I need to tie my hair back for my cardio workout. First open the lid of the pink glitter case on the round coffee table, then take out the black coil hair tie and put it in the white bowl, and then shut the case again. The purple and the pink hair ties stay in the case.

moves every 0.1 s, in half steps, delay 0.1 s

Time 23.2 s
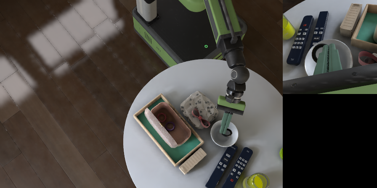C572 R564886329475563426405500532001e576844403

hold
hold
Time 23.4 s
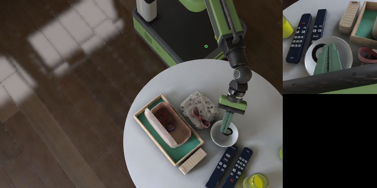C572 R564886330475563427405500532001e576844403

hold
hold
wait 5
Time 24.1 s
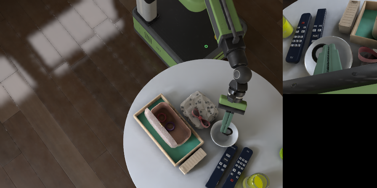C572 R564886330475563427405500532001e576844403

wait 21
R501524499514500494500
R503550500528500491500
R503566497538500486500
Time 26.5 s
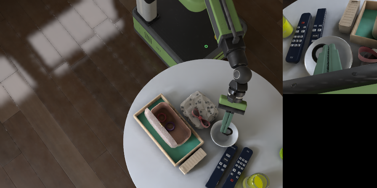C572 R564889330476568430405500532001e575844401

R503568500542500485500
R503564500542500485500
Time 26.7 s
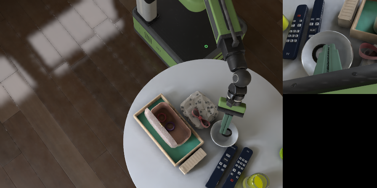C572 R565893329478574436405500532001e574844395

R501556501541500486500
R501548501536500488500
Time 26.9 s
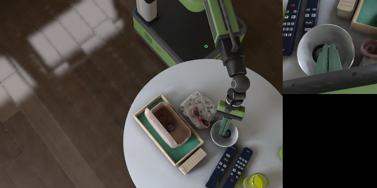C572 R565900329482583448405500532001e573844389

R501538501532500489500
R500524500
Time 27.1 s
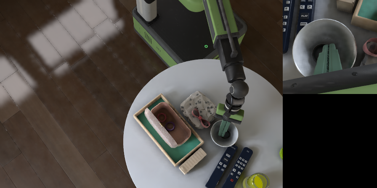C572 R565902329484587454405500532001e572844384

R500512500513500495519
hold
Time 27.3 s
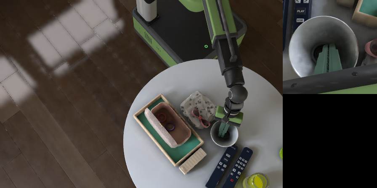C572 R565904329486590460405500532011e571844381

hold
hold
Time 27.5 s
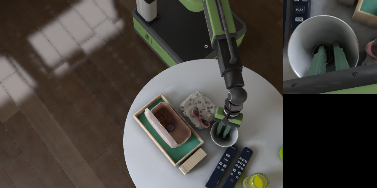C572 R565904330487591461405500532020e571843381

hold
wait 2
R500482500483500506500
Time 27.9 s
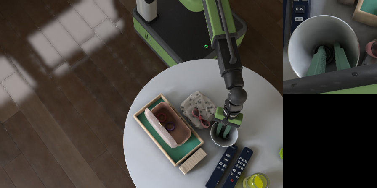C572 R565904330487591461405500532020e571843381

R500458500466500512500
R500432500450500518500
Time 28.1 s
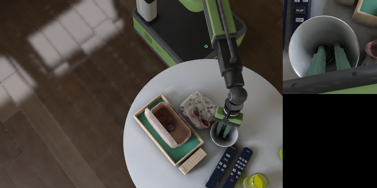C572 R565902329484588454405500532020e572844385

R496412499441502521500
R480398489440510525500
